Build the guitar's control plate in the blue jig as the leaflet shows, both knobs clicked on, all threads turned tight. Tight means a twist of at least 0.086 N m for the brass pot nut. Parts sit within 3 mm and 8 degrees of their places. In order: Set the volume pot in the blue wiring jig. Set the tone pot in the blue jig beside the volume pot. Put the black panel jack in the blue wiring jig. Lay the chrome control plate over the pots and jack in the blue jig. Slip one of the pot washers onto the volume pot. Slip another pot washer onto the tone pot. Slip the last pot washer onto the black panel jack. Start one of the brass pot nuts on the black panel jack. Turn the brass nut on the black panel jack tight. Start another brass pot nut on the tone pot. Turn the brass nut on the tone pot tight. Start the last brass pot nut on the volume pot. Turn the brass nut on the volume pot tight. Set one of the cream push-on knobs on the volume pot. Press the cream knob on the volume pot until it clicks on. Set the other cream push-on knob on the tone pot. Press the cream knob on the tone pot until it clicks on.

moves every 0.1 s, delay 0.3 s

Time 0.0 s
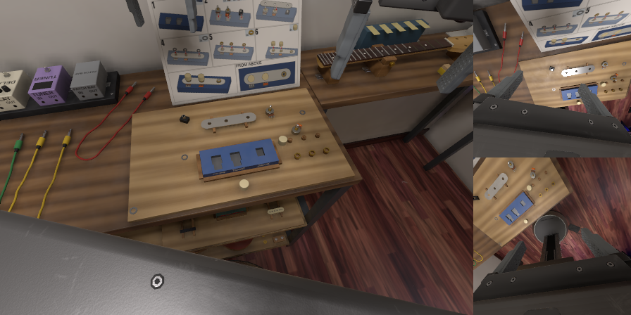C558 R544543306500600500598500480110e589461254 L462564376500600500598500480110e424489325 E512558

hold
B500500503
B500500512
B500500524
L498500500 B500500536
B500500546
R498500500 B500500556
R498500500 L498500499 B500500563
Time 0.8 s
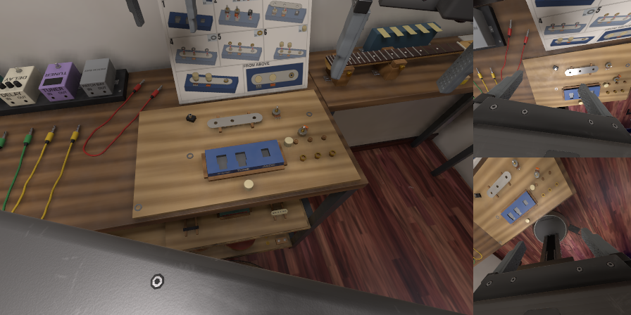C558 R544543306500600500598500480110e588461254 L462564376500600500598500480110e424489325 E512558

B500500569
B500500574
B500500577
B500500578
B500500576
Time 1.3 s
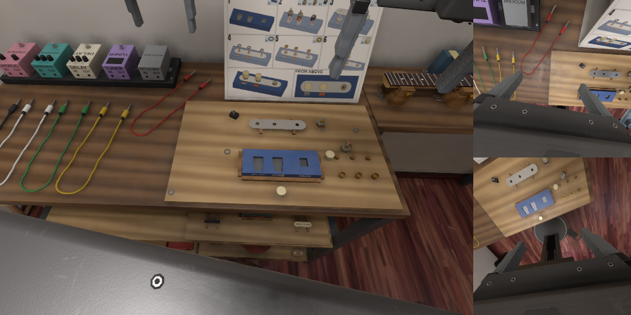C558 R544543306500600500598500480110e589461251 L461564375500600500598500480110e427489326 E512558

B500500575
B500500570
B500500564
B500500556
B500500547
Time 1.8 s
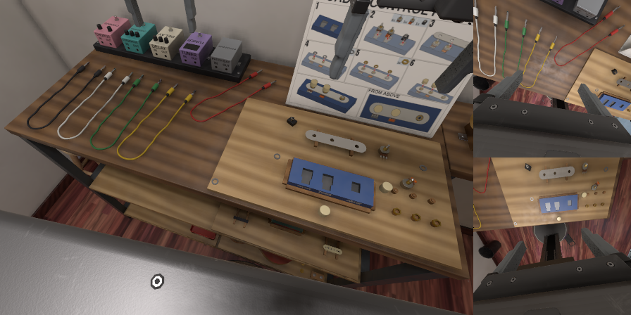C558 R544543306500600500598500480110e588461254 L461564375500600500598500480110e424489324 E512558

B500500536
L502499500 B500500525
R502500499 B500500513
L503500500
hold
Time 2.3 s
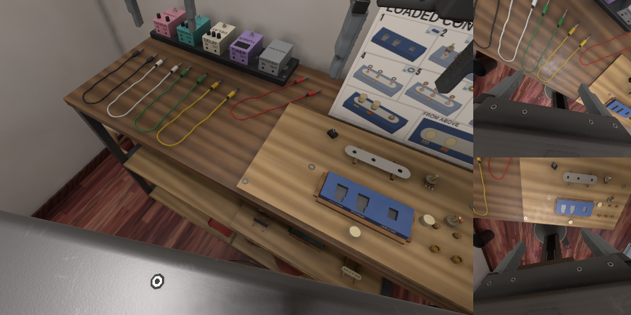C558 R544543306500600500598500480110e589461254 L462564375500600500598500480110e424489324 E512558

hold
hold
hold
E498500
E482501
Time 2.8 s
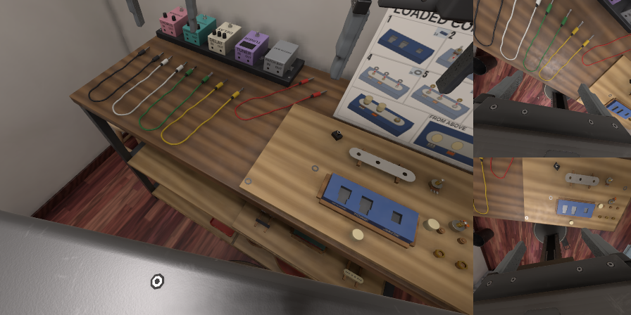C558 R544543306500600500598500480110e588461254 L462564376500600500598500480110e424489325 E512558

E454503
E419504
E391506
E375507
E376507
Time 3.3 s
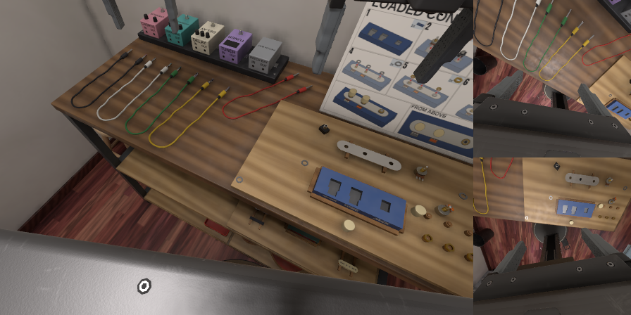C558 R532543312500600500600500496110e584461268 L440564368500600500600500496110e411489312 E502558

E393506
E425504
hold
hold
hold
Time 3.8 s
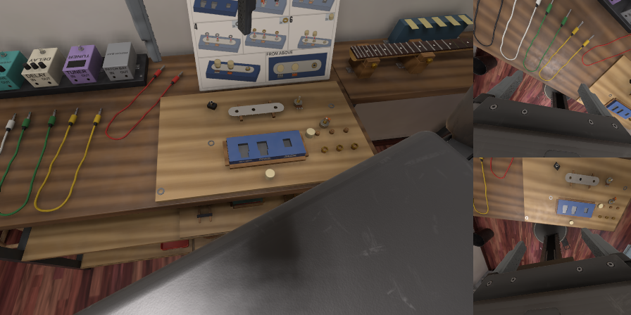C560 R482543317500600500585500553110e550460311 L374564311500600500585500553110e382488248 E468560

hold
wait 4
L500498500
Re499497502 L500496500e500496500
L500494500e500494500
R500501500e498494505 L500493500e499492500
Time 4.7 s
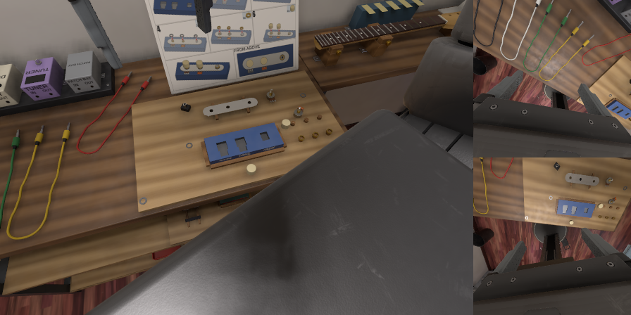C560 R477542316500600500581500558110e545460314 L370564303500600500581500558110e382488241 E464560

Re497493506 L500491500e499491500
Re497491506 L500489500e500489500
Re496490507 L501487500e500487500
Re495489508 L501485500e500485500
Re495488508 L500484500e500484500
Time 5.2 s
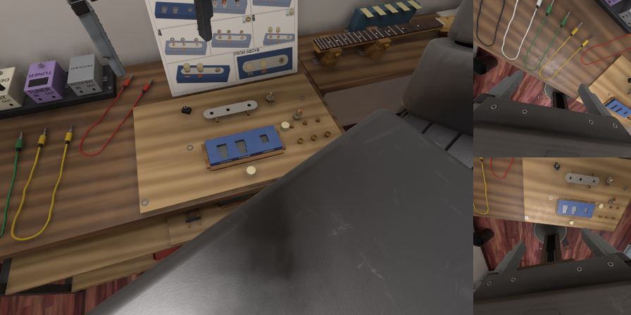C560 R477547316500600500581500558110e544461316 L370564303500600500581500558110e382488241 E464560

Re494488508 L500483500e500483500
Re493487509 L500482500e500482500
Re492486509 L500480500e500480500
Re491486509 L500479500e500480500
Re490486509 L500479500e500479500
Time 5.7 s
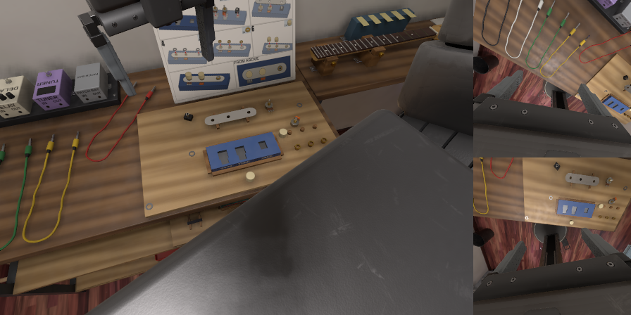C560 R477555316500600500581500558110e540463320 L370563303500600500581500558110e382487241 E464560

Re489486509 L500478500e500478500
Re489486509 L500477499e500478500
Re489487509 L500477499e501478500
Re489487509 L500477500e501478500
Re488487509 L501477500e501478500
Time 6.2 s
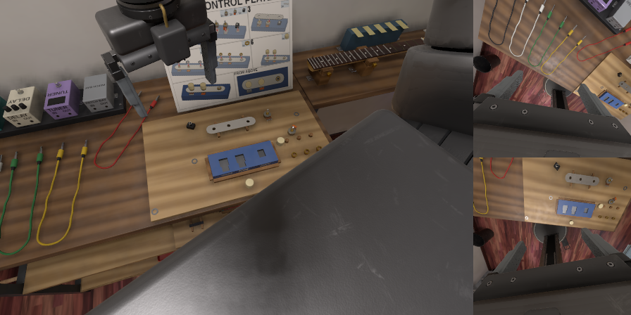C560 R477565316500600500581500558110e536466324 L370563303500600500581500558110e382488241 E464560

Re487487509 L501477500e500478500
Re487488508 L500478500e500478500
Re487489508 L499479500e500479500
Re487489508 L500479500e500479500
Re487489508 L500479500e500479500
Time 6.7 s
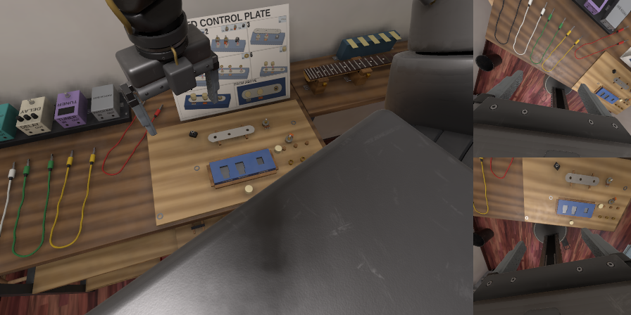C560 R477576316500600500581500558110e530471329 L370562303500600500581500558110e382488241 E464560

Re486490508 L500480500e499480500
Re486491508 L500481500e499480500
Re486491507 L500483500e498481500
Re486491507 L500484500e498481500
R501499500e489493506 L500485500e498484500
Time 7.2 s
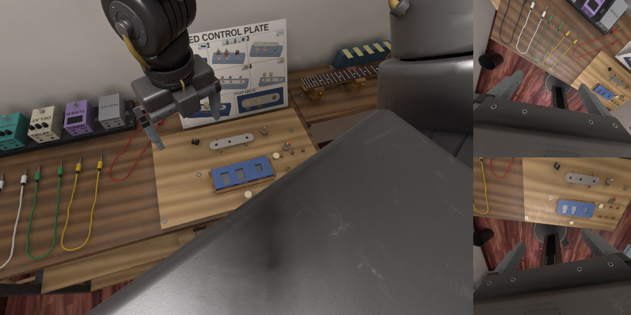C560 R477588316500600500581500558110e522476333 L370562303500600500581500558110e382488241 E464560

Re491495505 L501487499e499486500
Re493496504 L501488500e500488500
Re494497503 L500489500e501490500
Re495498502 L500491500e500492500
R500499500 L500493500e500494500
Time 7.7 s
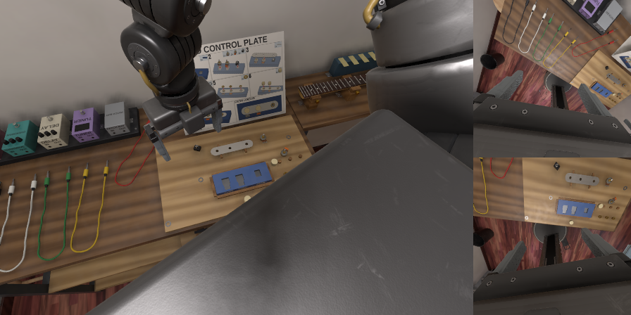C560 R477598316500600500581500558110e516482337 L370564303500600500581500558110e381488241 E464560

L500496500e500496500
hold
hold
R501500500500501500460
R504504504500504500460e503508510
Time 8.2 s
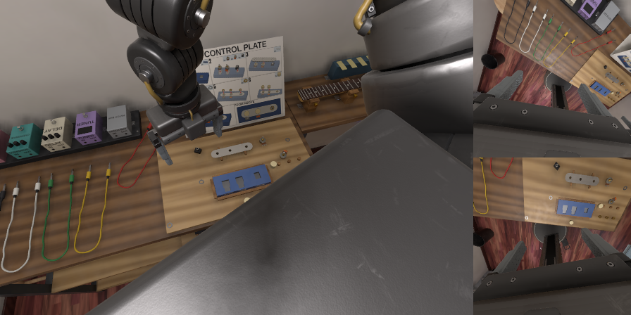C560 R477602316500600500581500558110e513485338 L370564303500600500581500558110e381488241 E464560

R509510510500508500460e508519522
R515519518500514500460e515533535
R521525525500520500460e522543541 L501499501
R524528528500522500460e527546540
R524529528500522500466e529542533
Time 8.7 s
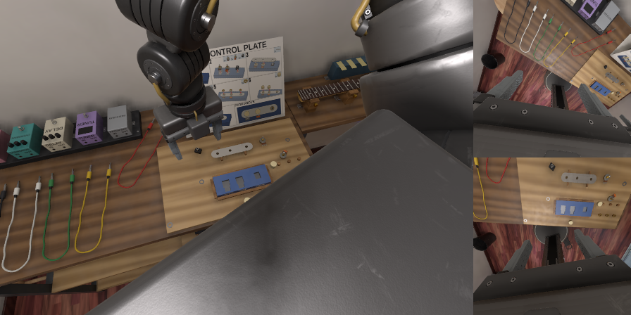C560 R479605319500600500586500551077e515489343 L370564303500600500581500558110e382488242 E464560

R523528527500522500500e530542527
R523528526501523500500e532540524
R522528526501523500500e534540520
R523528527500522500500e535538515
R523528528500523500500e536535512
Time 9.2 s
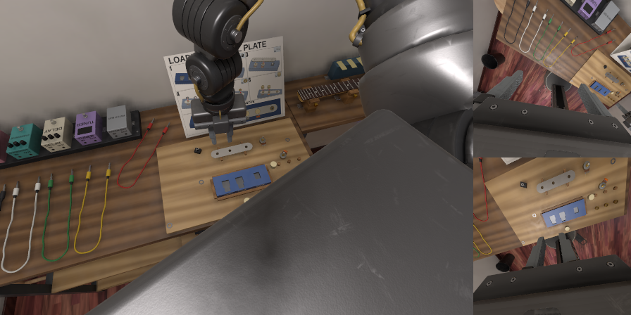C560 R491620333500600499599500512028e529512362 L370564303500600500581500558110e381488241 E464560

R523528528501523500500e536537509
R523528527501522500500
R524528526500522500500
R523528526500523500500e531528500
R522529527501523500500e531528499
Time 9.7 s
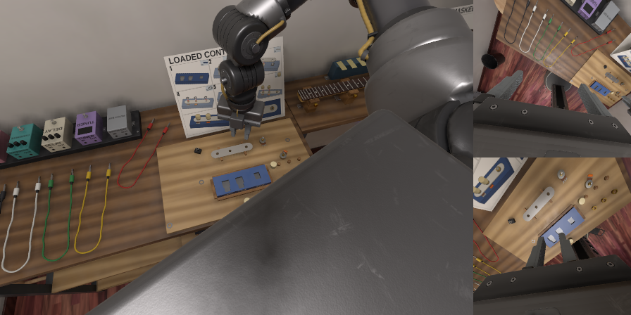C560 R505637349500600500594500467028e552535370 L370564303500600500581500558110e381488241 E464560

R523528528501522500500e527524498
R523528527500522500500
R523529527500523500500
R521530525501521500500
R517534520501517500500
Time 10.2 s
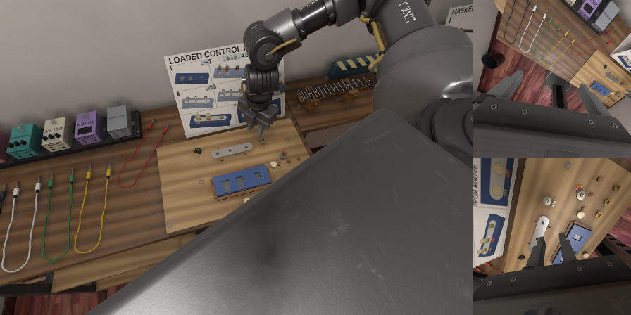C560 R517652364500600500572499431028e567549369 L370564303500600500581500558110e381488241 E464560

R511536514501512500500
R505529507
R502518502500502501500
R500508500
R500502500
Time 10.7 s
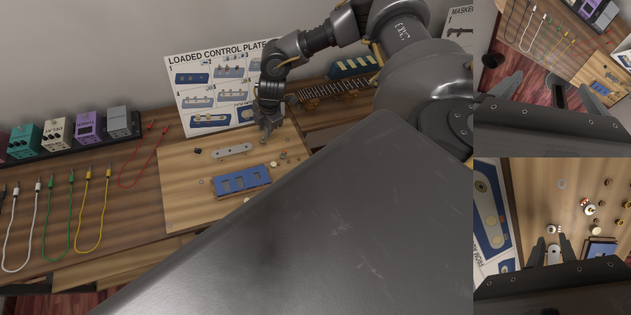C560 R525670373501600500551500414028e570559368 L370564303500600500581500558110e381488241 E464560

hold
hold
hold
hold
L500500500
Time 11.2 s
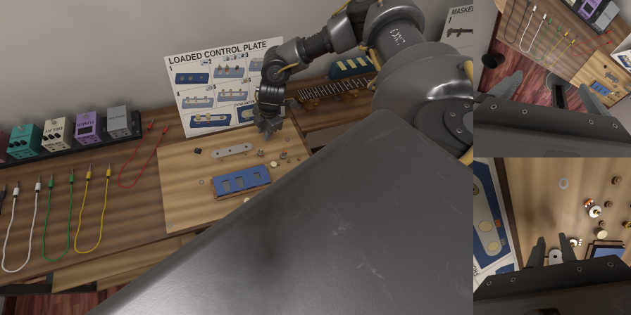C560 R525672373500600500551500414028e570561368 L370564303500600500581500558110e381488241 E464560

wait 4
R498499492
R496498483
R494497473
R493497469
R494500475
R497502485
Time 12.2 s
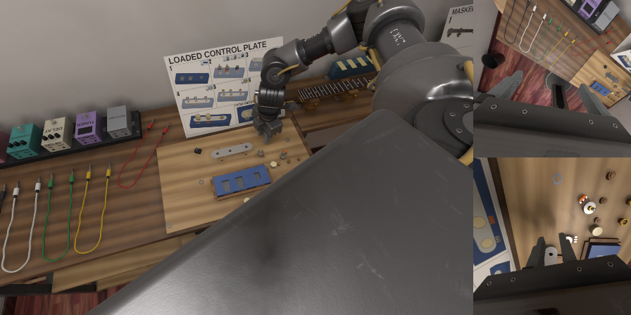C560 R523671367500600500551500414028e570561368 L370564303500600500581500558110e381488241 E464560

R499502494
hold
R500501500
hold
hold
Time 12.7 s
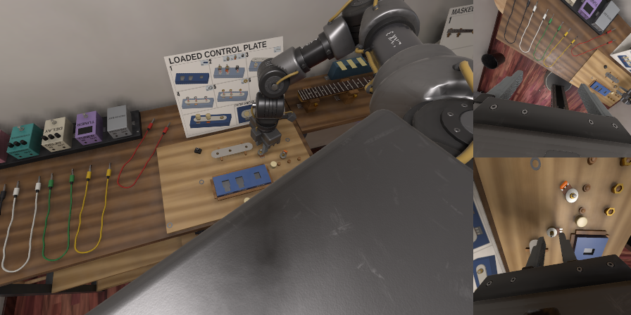C560 R522671360500600500551500414028e569562368 L370564303500600500581500558110e381488241 E464560

hold
hold
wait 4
R500504500500500500490
R500508500e494504500
R500514500e493507500
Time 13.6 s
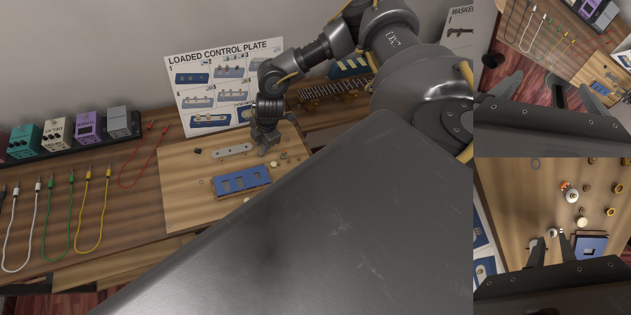C560 R522672360500600500551500414028e569563368 L370564303500600500581500558110e381488241 E464560

R500516500
R500514500
R500508500
R500504499
hold
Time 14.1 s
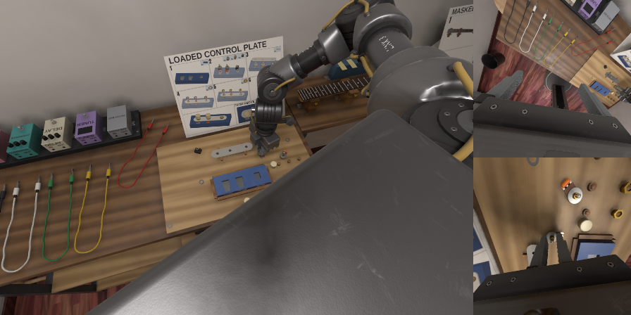C560 R522677360500600500551500414018e567565368 L370564303500600500581500558110e382488241 E464560

hold
R500501500500499500482
hold
R500501500500500500500
hold
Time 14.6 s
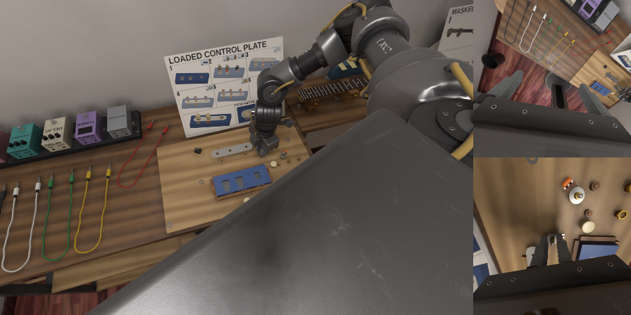C560 R522679360500600500551500414018e566567368 L370564303500600500581500558110e381488241 E464560

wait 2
R500492500
R498482497
R486478486
R474481473500501500500
R465488464500501499500
